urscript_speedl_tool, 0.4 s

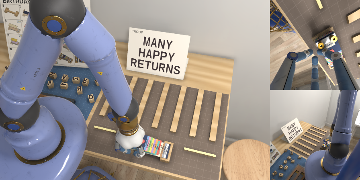R -68 841 407, 0 100 0, 97 0 22, 14, tips 0 -15 147, 13 8 147, -13 7 146. Base. Camera 896, -6 78 62, 100 7 0

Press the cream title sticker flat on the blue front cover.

speedl(in_tool([-0.009, -0.006, 0.004, 0.00, 0.00, 0.00]), a=5)
rq_move(227)
set_thumb([0.000, 0.000, 0.000])
set_index([0.000, 0.000, 0.000])
set_middle([0.000, 0.000, 0.000])
set_base([0.000, 0.000, 0.000])
